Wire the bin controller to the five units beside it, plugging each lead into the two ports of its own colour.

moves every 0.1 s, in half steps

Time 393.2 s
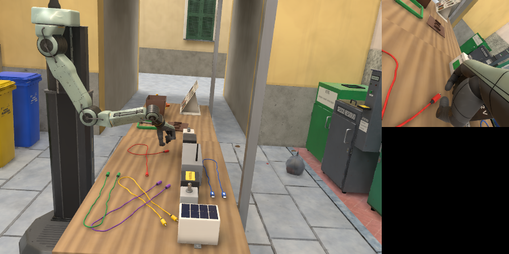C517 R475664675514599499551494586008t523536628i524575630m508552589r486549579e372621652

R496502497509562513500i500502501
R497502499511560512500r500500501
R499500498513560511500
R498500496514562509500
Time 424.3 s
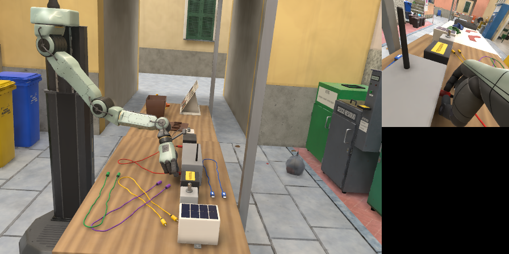C517 R496667584536593495491498400000t520542628i524568631m508554575r486551567e393604638

R496496500t501500500i500499500
R491486500t500499500i499500500
R487474500501498502500i499500500
R477462494500486500500t499499500i500500499
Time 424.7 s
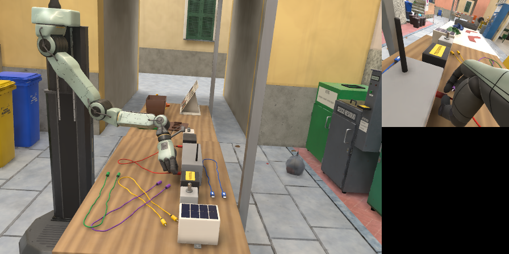C517 R495665584536593496491499400001t521541628i524569631m508554575r486551567e390607639

R470462486499470498500t500498500i500502499m500500501r500499501
R465478478501458497500t501495500i499507499m500499506r500498506
R464494471501452497500t501494500i499508500m500498509r500497508
R463500470501450497500t501497500i499505500m500498509r500498508
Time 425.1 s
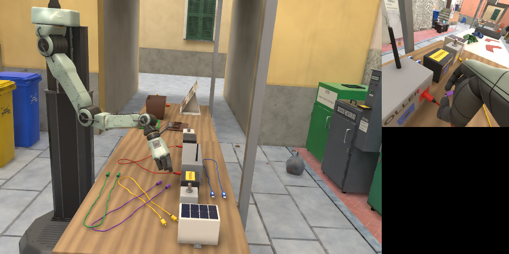C517 R488659580536593506520499402008t521537628i524575630m508553581r486549573e376616636

R467500472501452497500m500500507r500499506
R468500474501452497500m500500505r500500504
R471500475503452496500
R470502473503454496500
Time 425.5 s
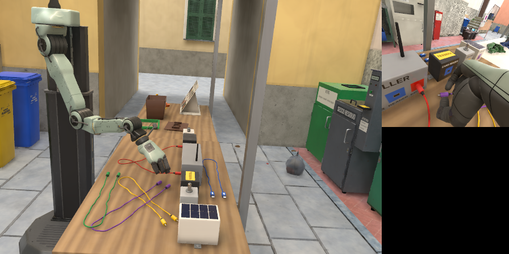C517 R481659575533592520555499416009t522536628i523577630m508552589r486548579e368619630

R469504471501454497500
R466506470502456499500
R469514476502462499500
R482530487502476499500
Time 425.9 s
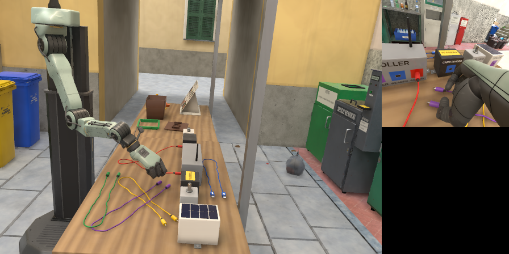C517 R473662569525591532580498440009t522536628i523577630m508552589r486548579e366617621

R494534494502490499500
R499520498
hold
hold
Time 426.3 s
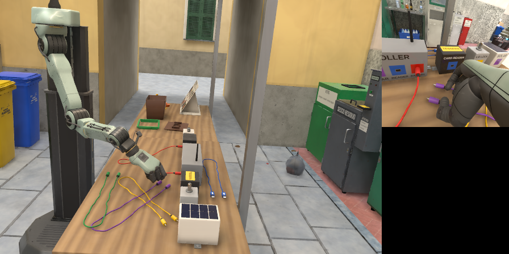C517 R473666568525591533582498442009t522536628i523577630m508552589r486548579e366616620

hold
R498520501498498501500
R499542503
R501548502500498500500
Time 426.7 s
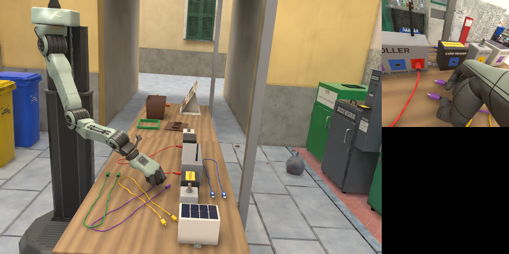C517 R472670569524591532582498443009t522536628i523577630m508552589r486548579e366616620

R501542502
R504528507
R508514516
R510506519
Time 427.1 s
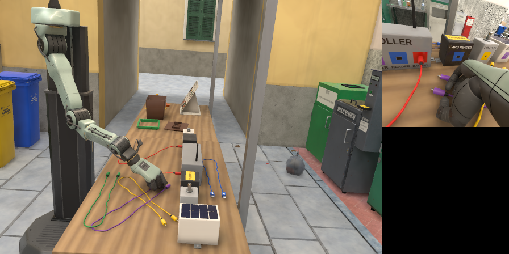C517 R474677571524591533582499443009t522536628i523577630m508552589r486548579e367616620

R509504518
Rt500500501
R500504504
hold
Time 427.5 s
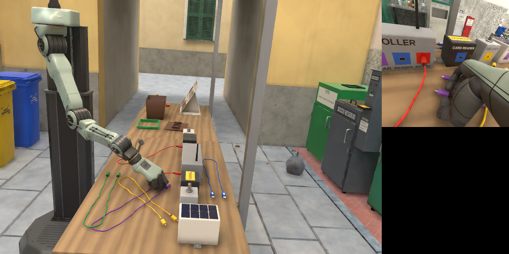C517 R475677573524591533582498443008t522537628i523577630m508552589r486548579e367616621

Rt501499501
hold
Rt500500501i500498500
Rt500504501i501495500
